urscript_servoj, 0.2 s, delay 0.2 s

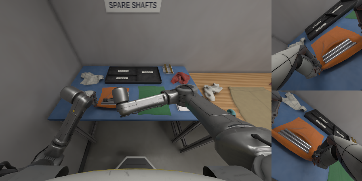R joints 62 18 -83 114 31 -99 105, 507 94 62, -9 0 -100, 100 -1 -9, 0, tips 17 43 133, 25 53 135, 5 51 135, -11 52 132. L joints 7 28 -12 131 19 -98 28, 512 305 62, -9 0 -100, -100 1 9, 0, tips 17 -42 133, 26 -52 135, 8 -51 135, -11 -51 131. Torso joints 832. Base. Head 0 48. Camera 134 2 628, 67 0 -75, 0 -100 0
servoj([1.0873, 0.3158, -1.4412, 1.9917, 0.5326, -1.7335, 1.8314]) # right
rq_move(255) # right
set_thumb([0.017, 0.043, 0.133]) # right
set_index([0.025, 0.053, 0.135]) # right
set_middle([0.005, 0.051, 0.135]) # right
set_ring([-0.011, 0.052, 0.132]) # right
servoj([0.1286, 0.4902, -0.2033, 2.2821, 0.3278, -1.7181, 0.4895]) # left
rq_move(255) # left
set_thumb([0.017, -0.042, 0.133]) # left
set_index([0.026, -0.052, 0.135]) # left
set_middle([0.008, -0.051, 0.135]) # left
set_ring([-0.011, -0.051, 0.131]) # left
set_torso([0.832])
set_base([0.000, 0.000, 0.0000])
set_head([0.0007, 0.8382])

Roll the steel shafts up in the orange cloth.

servoj([1.1115, 0.3239, -1.3905, 1.9057, 0.6396, -1.6665, 1.7558]) # right
set_thumb([0.021, 0.076, 0.114]) # right
set_index([0.018, 0.030, 0.123]) # right
set_middle([0.005, 0.039, 0.128]) # right
servoj([0.2244, 0.4921, -0.2025, 2.1812, 0.3920, -1.7786, 0.4910]) # left
set_thumb([0.021, -0.078, 0.114]) # left
set_index([0.018, -0.030, 0.123]) # left
set_middle([0.006, -0.040, 0.129]) # left
set_ring([-0.011, -0.051, 0.132]) # left
set_base([0.000, 0.000, 0.0003])
